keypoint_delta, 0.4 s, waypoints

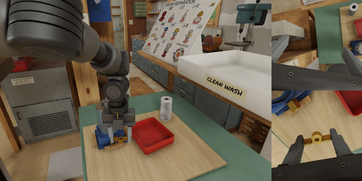R -67 412 465, 0 100 0, 100 0 2, 53. L -160 -83 817, 39 86 32, 3 34 -94, 110. Base. Camera 521, -1 42 91, 100 3 0

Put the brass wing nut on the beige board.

R504560490508501501496500501 L500499500499501500499501500
